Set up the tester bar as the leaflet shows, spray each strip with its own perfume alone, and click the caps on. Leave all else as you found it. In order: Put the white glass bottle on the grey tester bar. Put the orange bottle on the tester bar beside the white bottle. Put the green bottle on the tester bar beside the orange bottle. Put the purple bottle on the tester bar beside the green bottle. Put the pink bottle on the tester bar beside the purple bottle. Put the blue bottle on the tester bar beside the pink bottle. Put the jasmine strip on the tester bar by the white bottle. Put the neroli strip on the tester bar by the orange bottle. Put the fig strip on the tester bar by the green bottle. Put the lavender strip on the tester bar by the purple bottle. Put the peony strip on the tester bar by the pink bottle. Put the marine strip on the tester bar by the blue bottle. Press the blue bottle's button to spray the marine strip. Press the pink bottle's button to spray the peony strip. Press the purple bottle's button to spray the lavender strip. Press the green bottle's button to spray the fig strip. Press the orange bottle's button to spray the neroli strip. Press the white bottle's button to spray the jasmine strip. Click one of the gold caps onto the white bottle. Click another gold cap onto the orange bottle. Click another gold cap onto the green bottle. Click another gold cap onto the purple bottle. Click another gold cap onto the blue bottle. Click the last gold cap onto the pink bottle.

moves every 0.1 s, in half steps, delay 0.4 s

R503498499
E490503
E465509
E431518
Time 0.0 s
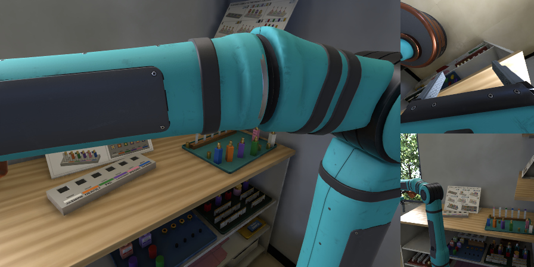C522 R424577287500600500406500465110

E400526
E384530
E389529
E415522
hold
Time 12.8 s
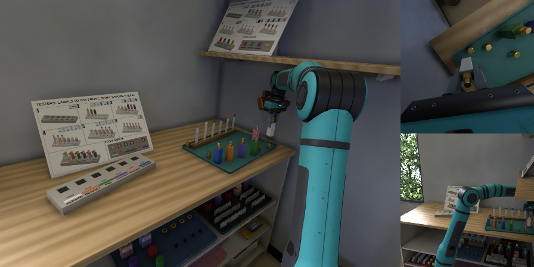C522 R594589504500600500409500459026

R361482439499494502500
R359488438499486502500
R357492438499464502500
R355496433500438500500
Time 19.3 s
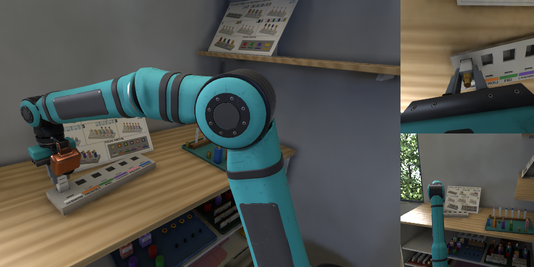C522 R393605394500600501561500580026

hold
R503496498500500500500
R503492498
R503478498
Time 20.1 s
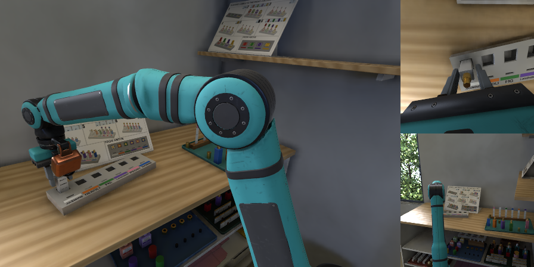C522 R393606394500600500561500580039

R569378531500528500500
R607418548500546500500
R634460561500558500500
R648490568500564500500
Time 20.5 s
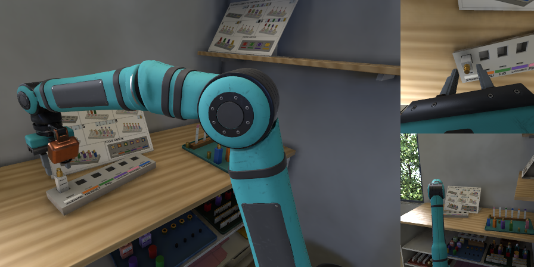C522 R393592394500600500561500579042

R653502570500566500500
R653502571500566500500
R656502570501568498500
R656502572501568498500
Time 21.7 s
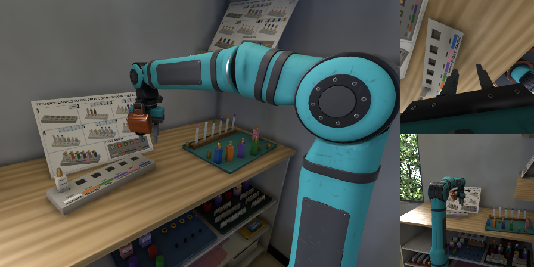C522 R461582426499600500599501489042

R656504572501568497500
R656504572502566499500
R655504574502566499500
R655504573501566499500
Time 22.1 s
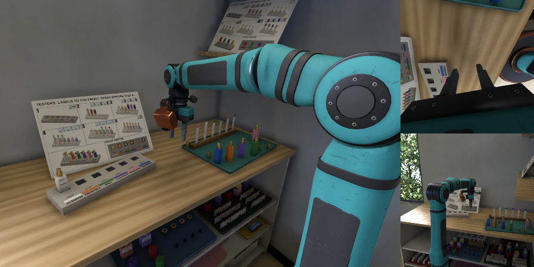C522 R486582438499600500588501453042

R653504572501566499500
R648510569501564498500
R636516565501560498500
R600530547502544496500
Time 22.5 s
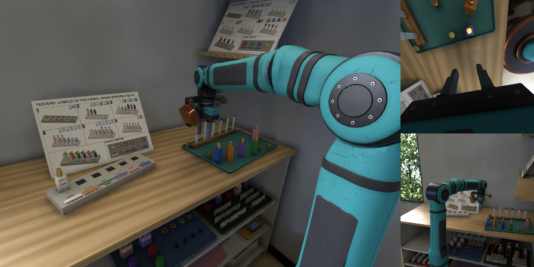C522 R511583450499600500564500423042

R560538528501526496500
R524532510
hold
hold
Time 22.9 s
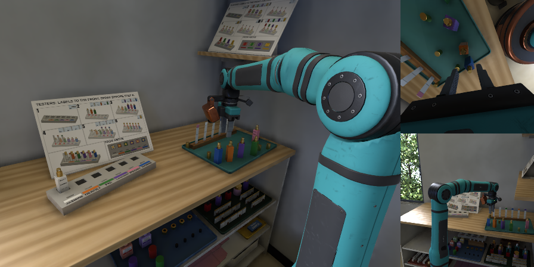C522 R535586461499600500532500405042

hold
hold
hold
hold
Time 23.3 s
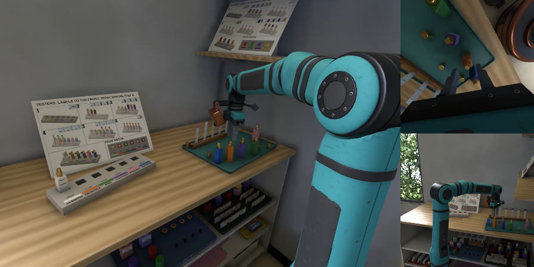C522 R540591463500600500525500403042

R498498499
hold
hold
R499498498
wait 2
R501512498499500502500
R499528496
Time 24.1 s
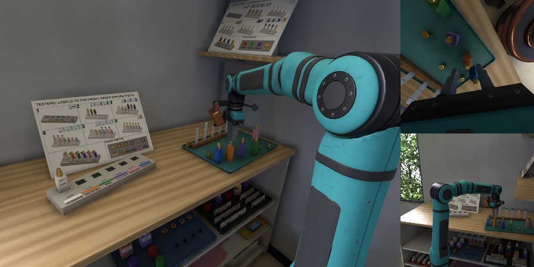C522 R540591463501600501525500403042

R499556496
R499574496500502500500
R501574498
R501558498500502500492
R500532498500500500500
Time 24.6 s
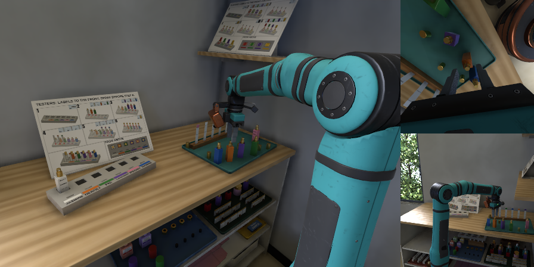C522 R540593463500600500525500403042

hold
hold
R500498498500500500466
hold
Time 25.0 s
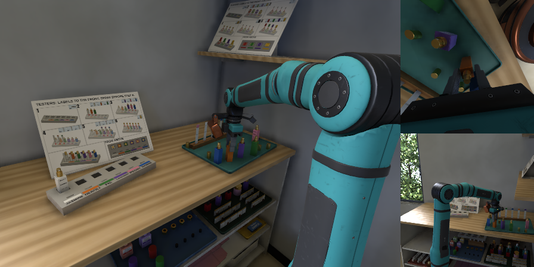C522 R540606463500600500524500403034

hold
hold
R500496498
R500482498
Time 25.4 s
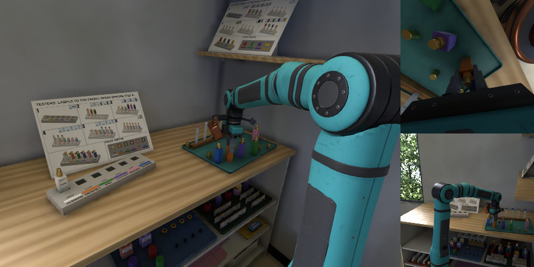C522 R540606463500600500524500403026

R500458498
R498416500
R499380498
R495352497500502500500
R487342493500506500500
R457354481500522500500
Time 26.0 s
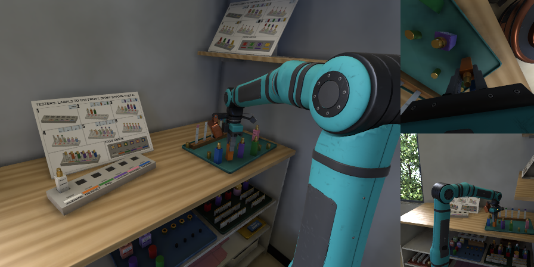C522 R540601463500600500524500403026

R424380465500538500500
R386430449500558500500
R364472439500568500500
R352506436500576502500
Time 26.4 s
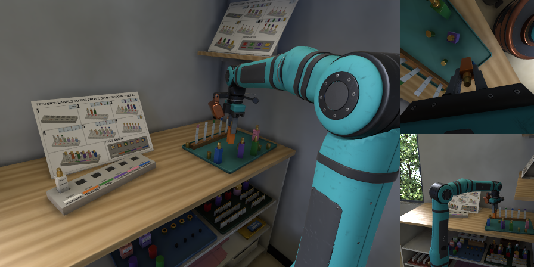C522 R538579463500600500523500403026

R347520434500578502500
R349524433500578502500
R348526433501578502500
R349526432501578502500
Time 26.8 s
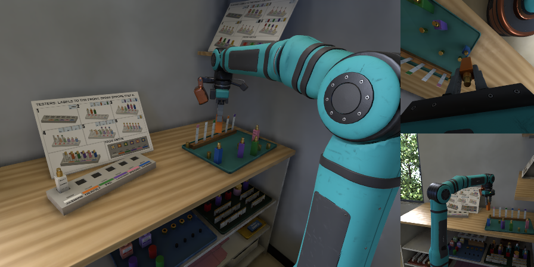C522 R517568454501600500485500401026

R348526433499578503500
R349526433499578503500
R348526433500578503500
R348526434499578501500
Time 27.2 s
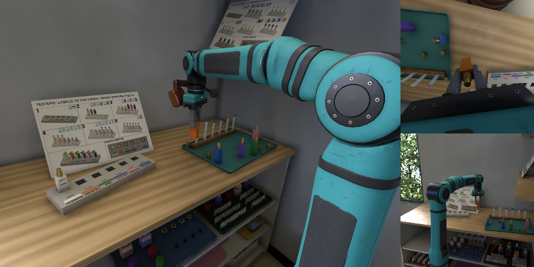C522 R496572445501600500449501414026

R349526432499578502500
R349528433499578502500
R348528433500578500500
R349526434500578500500
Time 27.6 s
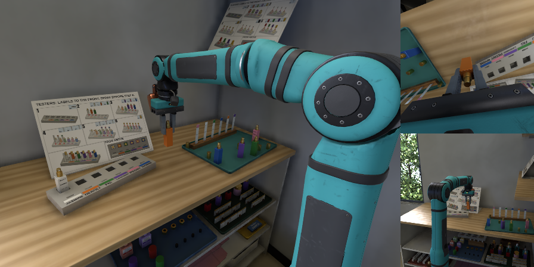C522 R470576434500600500417501445026

R348526434500578502500
R349526433500578502500
R350526434500578502500
R354526436500576502500
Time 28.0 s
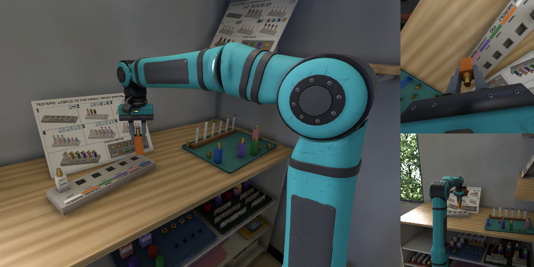C522 R445581423501600500401501486026

R363526441501572502500
R392522451499558503500
R425516466498540501500
R461508482498522501500
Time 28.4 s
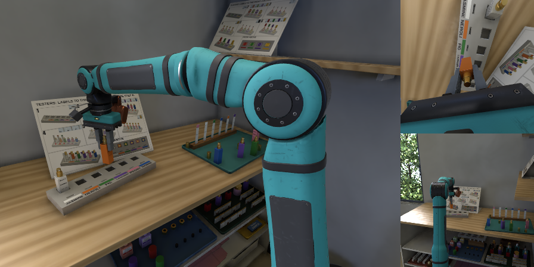C522 R417586411501600501407501536026

hold
hold
hold
hold
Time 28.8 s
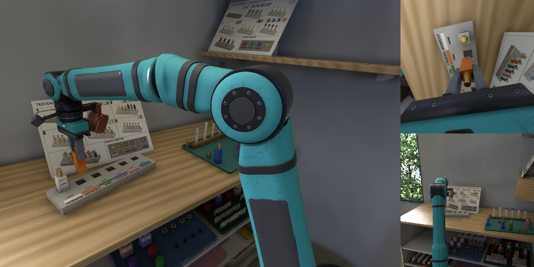C522 R403589405501600500419500559026

hold
hold
R504496499
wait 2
R506506501501500502500
R506518501
R506536501
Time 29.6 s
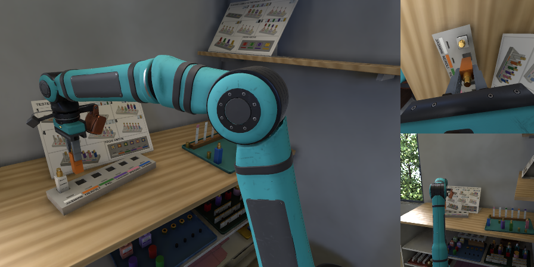C522 R401590404500600500420500561026

R503548500
R503550500
R502546499
R503538498
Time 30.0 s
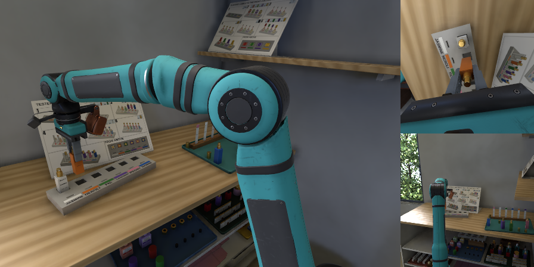C522 R402591405500600500420500561026

R503532498
R504528499
R503522500
R503512500500500500500
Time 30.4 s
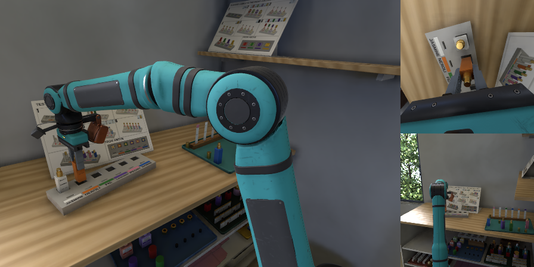C522 R402599405500600500420500561026

hold
hold
hold
R504498499502500499513
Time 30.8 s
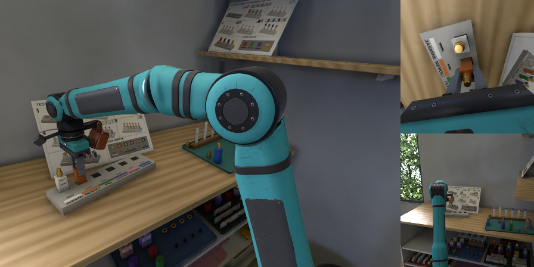C522 R402605405499600500420499561026

hold
hold
hold
R502488499
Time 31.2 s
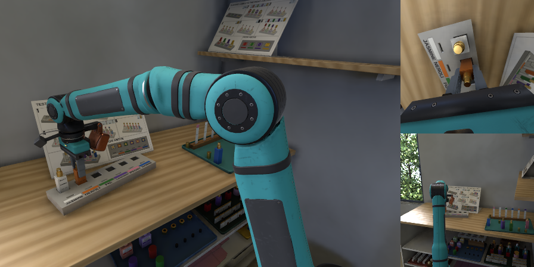C522 R402605405499600500420499560026

R502470499
R502438499
R502398499
R519374505500494500503
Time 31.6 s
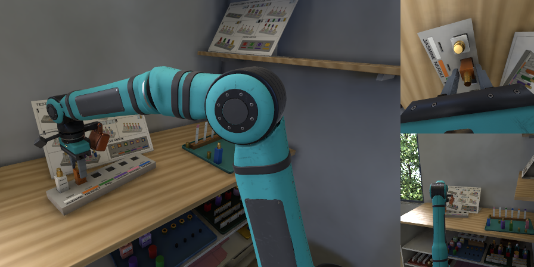C522 R402606405500600501420499560039

R547368519500488500500
R586396535499478498500
R621436551499470498500
R642474561500462500500
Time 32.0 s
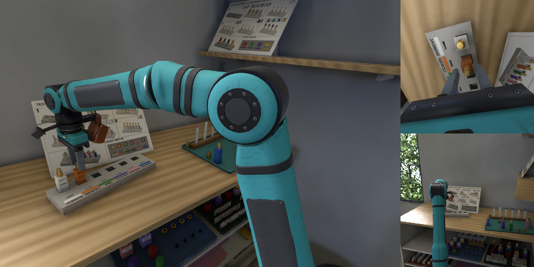C522 R402592405500600501420499560042

R652494564500460500500
R653500565500458500500
R654502566500460500500
R655504566502458499500
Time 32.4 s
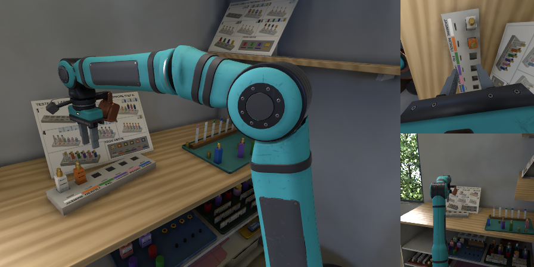C522 R416580411500600500413500550042

R656504565502460499500
R655504565502458499500
R654504566502460500500
R655502568502458498500
